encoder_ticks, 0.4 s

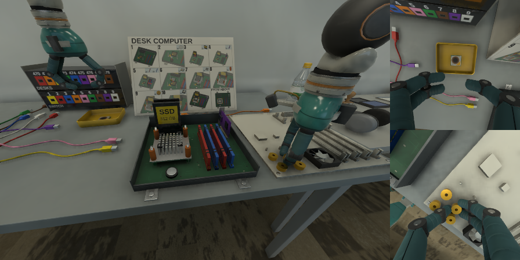R joints 80 75 -87 121 79 -68 109, 382 -258 23, 1 -1 -100, 73 -69 1, 11, tips 0 -14 146, 12 13 147, -12 14 147. L joints 91 46 -70 52 -94 84 -62, 647 264 125, 9 1 -100, 6 -100 -1, 33, tips 0 26 130, 12 -24 131, -12 -25 131. Torso joints 467. Base. Head -8 33. Camera 195 -12 235, 83 -12 -54, -14 -99 0
2959,2903,1062,3424,2943,1277,3289,11,0,-14,146,12,13,147,-12,14,147,3086,2573,1250,2637,979,3007,1347,33,0,26,130,12,-24,131,-12,-25,131,467,0,0,2048,1956,2423

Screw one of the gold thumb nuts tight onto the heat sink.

2965,2909,1067,3430,2950,1270,3289,0,0,5,137,12,1,141,-12,0,141,3087,2574,1251,2639,979,3007,1347,33,0,26,130,12,-24,131,-12,-24,131,467,0,0,2048,1956,2422
